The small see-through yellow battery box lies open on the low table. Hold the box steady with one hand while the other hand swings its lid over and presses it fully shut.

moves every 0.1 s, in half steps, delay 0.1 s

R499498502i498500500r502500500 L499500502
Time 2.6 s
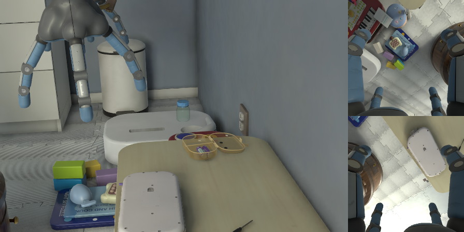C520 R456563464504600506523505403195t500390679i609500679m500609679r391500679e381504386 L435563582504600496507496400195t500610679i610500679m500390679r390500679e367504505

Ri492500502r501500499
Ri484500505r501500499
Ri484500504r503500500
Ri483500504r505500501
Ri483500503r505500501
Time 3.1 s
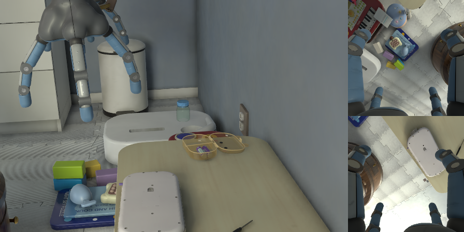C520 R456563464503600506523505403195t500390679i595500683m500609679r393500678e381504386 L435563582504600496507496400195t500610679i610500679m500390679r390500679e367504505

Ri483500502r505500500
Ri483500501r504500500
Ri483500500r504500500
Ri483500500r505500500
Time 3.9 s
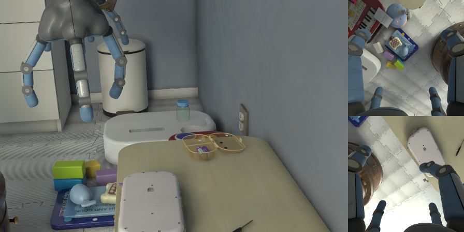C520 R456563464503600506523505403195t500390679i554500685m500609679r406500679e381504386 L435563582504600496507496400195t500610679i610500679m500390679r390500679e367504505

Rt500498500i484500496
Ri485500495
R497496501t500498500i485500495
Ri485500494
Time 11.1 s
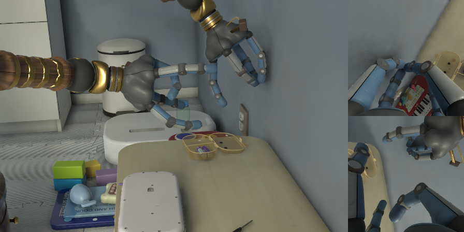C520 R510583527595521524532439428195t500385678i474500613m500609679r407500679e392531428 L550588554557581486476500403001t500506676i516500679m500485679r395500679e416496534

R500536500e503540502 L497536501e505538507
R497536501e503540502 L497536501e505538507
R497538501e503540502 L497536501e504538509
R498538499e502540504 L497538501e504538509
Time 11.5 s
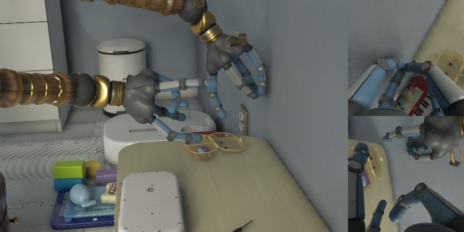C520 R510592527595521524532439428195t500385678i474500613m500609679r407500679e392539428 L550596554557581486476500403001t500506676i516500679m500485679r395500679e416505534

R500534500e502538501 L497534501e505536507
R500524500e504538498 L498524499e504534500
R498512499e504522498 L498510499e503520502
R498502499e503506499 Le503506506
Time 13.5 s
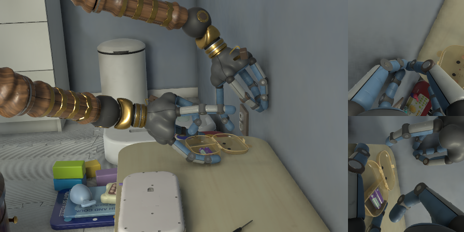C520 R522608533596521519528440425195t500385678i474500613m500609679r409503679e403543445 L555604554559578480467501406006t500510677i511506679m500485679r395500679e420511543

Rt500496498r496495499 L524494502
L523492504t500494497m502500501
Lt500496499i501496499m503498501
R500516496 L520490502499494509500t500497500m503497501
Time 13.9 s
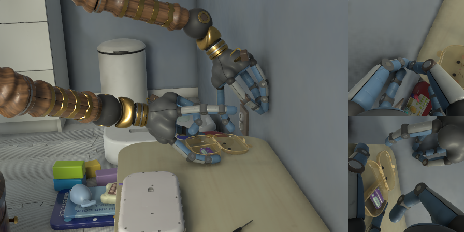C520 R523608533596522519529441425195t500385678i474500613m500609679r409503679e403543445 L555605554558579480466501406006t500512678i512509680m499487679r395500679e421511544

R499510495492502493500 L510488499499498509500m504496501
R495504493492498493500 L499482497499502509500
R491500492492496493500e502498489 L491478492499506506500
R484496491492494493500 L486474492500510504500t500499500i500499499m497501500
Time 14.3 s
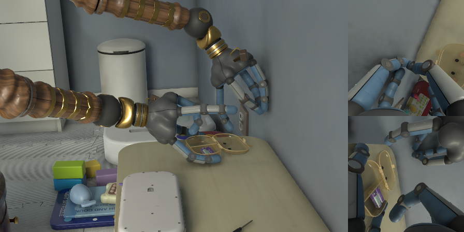C520 R523608533595522520529440425195t500385678i474500613m500609679r409502679e403544444 L554605554557580479464501407007t500511679i513507680m502485679r395500679e420512542

R481496493493492496500r500497501 L481480493500510504500i499500499
R481496496r502497502 L480486495498508503500
R485496498495496497500r503497502 L485492498499506502500m500501500
R493498500497496498500r504497501 Lt500498498
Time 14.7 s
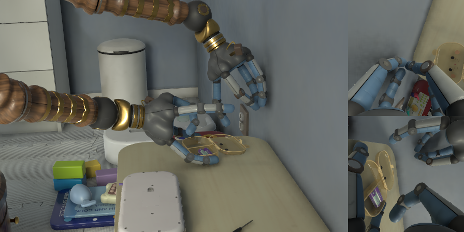C520 R520607532595521523531438428195t500383677i474500613m500609679r406500679e401545439 L551601552554580475457500410005t500510679i516505681m499485679r395500679e419513538

Rr505499501 L498500499
Rt500498499r503500500
L501498498t500497498
hold
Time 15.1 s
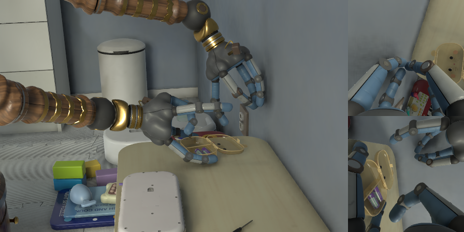C520 R519607532595520524532438429195t500383677i474500613m500609679r407499679e401545438 L550601552553581474456500410004t500509678i516505681m500486679r395500679e418513538

L498498499t500497498
R498498499500500500500 L497498501
hold
Rr501500500 Lt500497498
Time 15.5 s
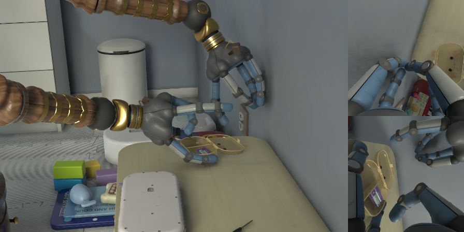C520 R519607532595521525532438428195t500382676i474500613m500609679r407500679e401545438 L550601552553581474456500410003t500508677i516504681m500486679r395500679e419512538

Rr501501499
Rt500498499
R500498500
R499498497500498500500r501500500
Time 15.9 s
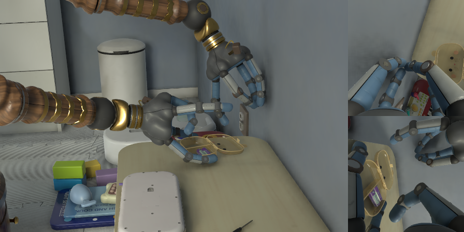C520 R519607532595520525532438428195t500381676i474500613m500609679r407501678e401545438 L551601552553581474456500410002t500507676i516504681m500486679r395500679e419512538

R497496494500496500500r502499501
R490496489498494499500t500498499r501499501 Lt500497498
R485496489498492499500
R488498493500492500500
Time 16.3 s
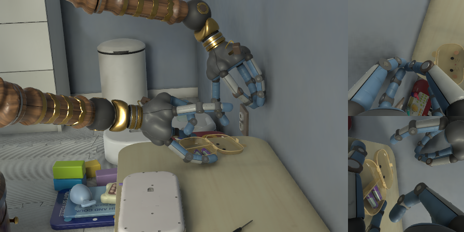C520 R518607531594521527534438429195t500379675i474500613m500609679r408500679e400545435 L551601552553581474456500410002t500507676i516504681m500486679r395500679e419512538

R495498497t500499499
hold
Rr499500500
Rt500499500
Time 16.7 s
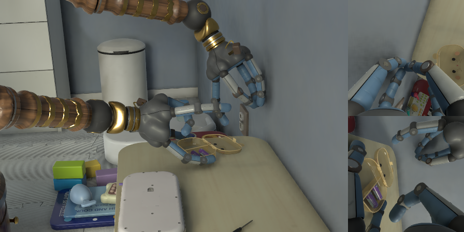C520 R517607530593521530536438430195t500379675i474500613m500609679r408500679e398546432 L551601552553581474456500410002t500507676i516504681m500486679r395500679e419512538

Lt500497498
hold
Rt500499499
hold
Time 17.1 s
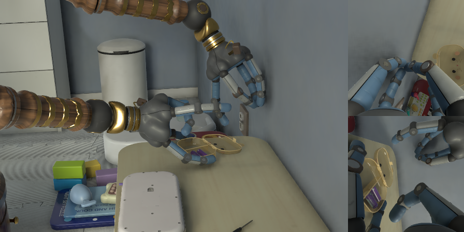C520 R517607530593521530536438430195t500378675i474500613m500609679r408500679e398546432 L551601552553581474456500410001t500506676i516504681m500486679r395500679e419512538

Rt500498499
hold
hold
R494498499500498500500
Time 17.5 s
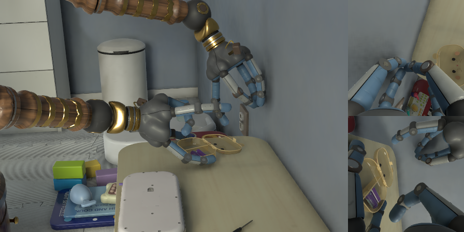C520 R517607530593521530536438430195t500378674i474500613m500609679r408500679e398546432 L551601552553581474456500410001t500506675i516504681m500486679r395500679e419512538

R490498497500496500500t500498499
R489498496500492500500
R487498495498488499500
R488498493498488499500
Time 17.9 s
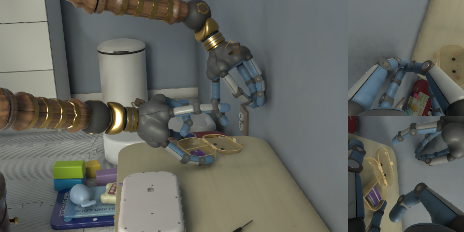C520 R515607530592521533539439431195t500376674i474500613m500609679r407500679e397546429 L551601552553581474456500410001t500506675i516504681m500486679r395500679e419512538

R490498494500488500500t500498499e489504480
R493498496500490500500e484508488
R498498496500492500500e486506496
R498498499t500498499
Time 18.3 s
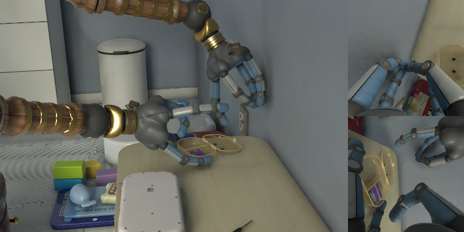C520 R513607528589521541544439435195t500376674i474500613m500609679r407500679e394547424 L551601552553581474456500410001t500506675i516504681m500486679r395500679e419513538

hold
R497498501498500499500
Rt500498499
hold
Rt500503501
Rt500499499
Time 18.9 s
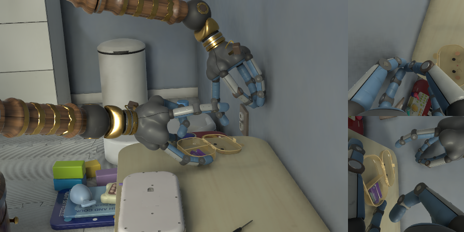C520 R513606528588521542545438436195t500375673i474500613m500609679r407500679e393547424 L551601552553581474456500410001t500506675i516504681m500486679r395500679e419512538

hold
Rt500503501
Rt500504502
Rt500506503
hold
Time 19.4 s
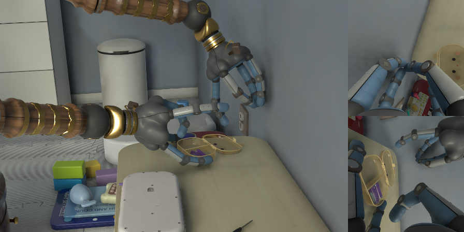C520 R513607528588521542545438436195t500379675i474500613m500609679r407500679e393547424 L551601552553581474456500410001t500506675i516504681m500486679r395500679e419512538

hold
hold
hold
R501498498 L489496503500492500500
R503498499 L482494508500484500500
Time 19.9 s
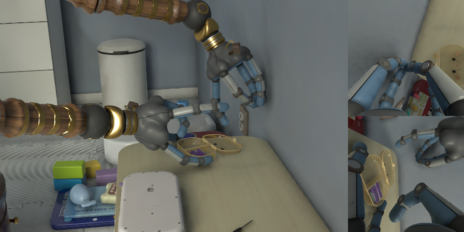C520 R513607528588521542545438436195t500382677i474500613m500609679r407500679e393547424 L550601552553581474457500410001t500506675i516504681m500486679r395500679e419512538

R503498499 L472496512500476500500
R503500499 L466498515500472500500
R503500499500502500500 L469500514500474500500
Rt500498499 L477500512503480499500
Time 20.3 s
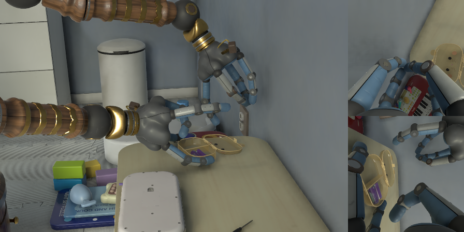C520 R514607528588521542545438436195t500382677i474500613m500609679r407500679e394547424 L544601555557581484474499404001t500506675i516504681m500486679r395500679e412517528

R500500500t500497499 L485498505502486501500
Rt500498499 L492498502500492500500
Rt500501501 L495498501500496500500
Rt500502501
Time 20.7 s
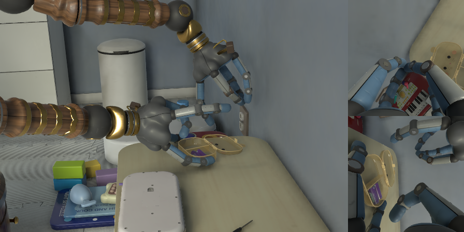C520 R514607528589521542545438435195t500380676i474500613m500609679r407500679e394547425 L542601556558581489483500402001t500506675i516504681m500486679r395500679e408519523

Rt500501500
R500498500500500500500t500500499
Rt500501500
hold
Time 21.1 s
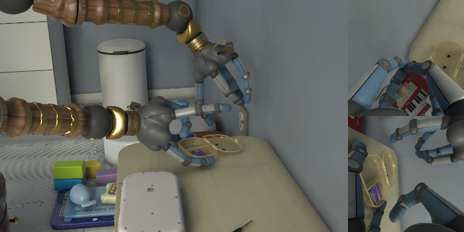C520 R515607528588521542545438435195t500381676i474500613m500609679r407500679e394547425 L542601556558581490483500401001t500506675i516504681m500486679r395500679e407520523

hold
L500496500
hold
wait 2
Rt500502500
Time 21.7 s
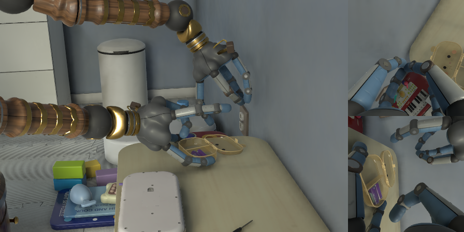C520 R515607528588521542545438435195t500382676i474500613m500609679r407500679e394547425 L542600556558581490483500401001t500506675i516504681m500486679r395500679e407519523

hold
Rt500503501
Rt500506502
hold
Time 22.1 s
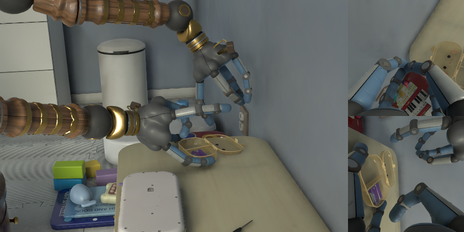C520 R515607528588521542545438435195t500384677i474500613m500609679r407500679e394547425 L542600556558581490483500401001t500506675i516504681m500486679r395500679e407519523

Rt500505501
Rt500505501
Rt500505501
Rt500505501r501500500
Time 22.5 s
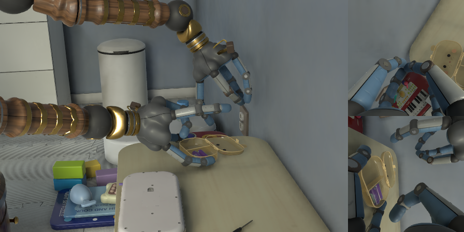C520 R515607528588521542545438435195t500391678i474500613m500609679r407500679e394547425 L542600556558581490483500401001t500506675i516504681m500486679r395500679e407519523

Rt500505501r502499500
Rt500505501r502498500
Rt500505501r502496500
Rt500505501r503495500
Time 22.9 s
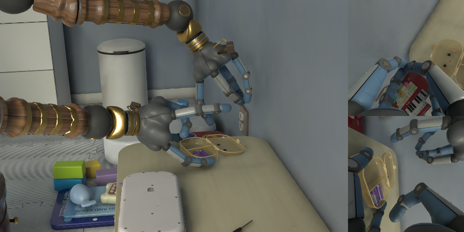C520 R515607528588521542545438435194t500395679i474500613m500609679r406501679e394547425 L542600556558581490483500401001t500506675i516504681m500486679r395500679e407519523

Rt500505500r504495500
hold
hold
R497498501
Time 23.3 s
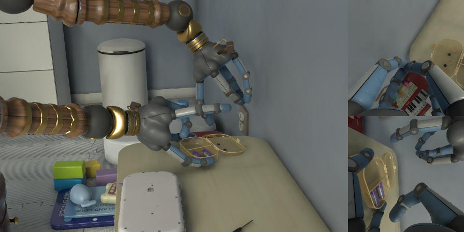C520 R515607528588521542545438435192t500397678i474500613m500609679r406501678e394547425 L542600556558581490483500401001t500506675i516504681m500486679r395500679e407519523

hold
hold
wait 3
L511506485504504500500
L522514471508508502500
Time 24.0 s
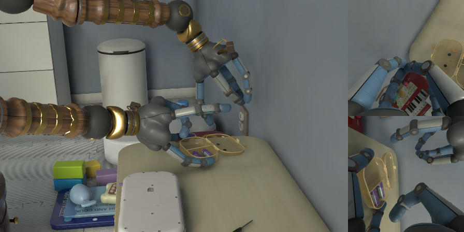C520 R514607528589521542545438436192t500397678i474500613m500609679r406501678e394547425 L542601556558581490483500402001t500506675i516504681m500486679r395500679e407519523

L516524472
L506528485
L503522490500500500500
L503512488
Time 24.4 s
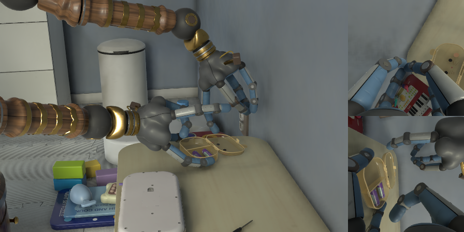C520 R514607528588521542545438436192t500397678i474500613m500609679r406501678e394547425 L545607551556582491480503402001t500506675i516504681m500486679r395500679e410518527

L504504486
L503500488
L504492493
L502486497r502502501
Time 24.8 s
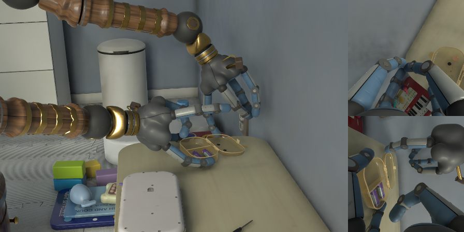C520 R515607528589521541545438436192t500398678i474500613m500609679r405501678e394547425 L546608549556582491479503402001t500506675i516504681m500486679r394499679e411518528

L501478498r503503501
L499474497r504505501
L495470497
L491470495e498492480
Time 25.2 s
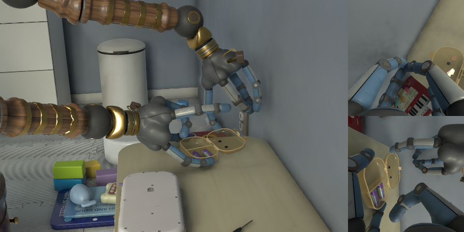C520 R515607528589521541544438435191t500398679i474500613m500609679r405501678e394547425 L547603548556582491479503402001t500506675i516504681m500486679r395500679e411517526

L486468492
L483468490
Rr504498502 L478472490
Rr504497502 L473476487r501503501
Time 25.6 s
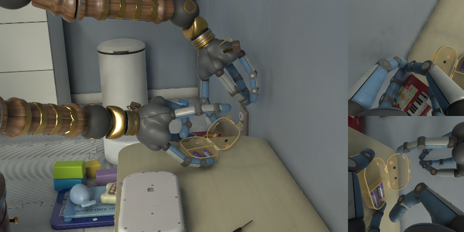C520 R514607528589521541545438436190t500399679i474500613m500609679r405501678e394547425 L544596547557582491479504402001t500506675i516504681m500486679r396500679e408516520

Rr504495502 L469478486
Rt500503500r507495501 L465482484r500502500
Rr507495501 L464490482
Rt500504500 L463496483r499501499
